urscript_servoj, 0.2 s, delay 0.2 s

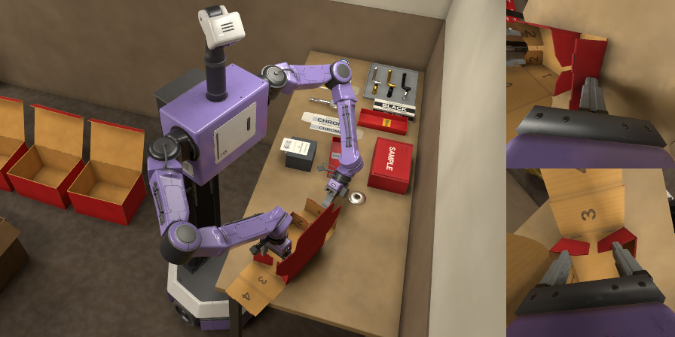R joints 86 40 69 114 -82 -82 12, 406 -111 82, 3 0 -100, -100 0 -3, 77. L joints 67 70 77 109 -52 -46 26, 402 188 59, 0 -65 -76, 0 76 -65, 0. Torso joints 826. Base. Camera 872 -799 1440, -43 52 -74, 75 66 2
servoj([1.4928, 0.6906, 1.1980, 1.9934, -1.4249, -1.4368, 0.2041]) # right
rq_move(45) # right
servoj([1.1747, 1.2242, 1.3452, 1.9088, -0.9151, -0.7976, 0.4559]) # left
rq_move(255) # left
set_torso([0.826])
set_base([0.000, 0.000, 0.0000])

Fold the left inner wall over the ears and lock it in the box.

servoj([1.4713, 0.6895, 1.1910, 1.9751, -1.4576, -1.4139, 0.1965]) # right
rq_move(44) # right
servoj([1.1980, 1.1985, 1.3589, 1.9458, -0.8978, -0.7876, 0.5045]) # left
set_base([0.000, 0.000, -0.0003])
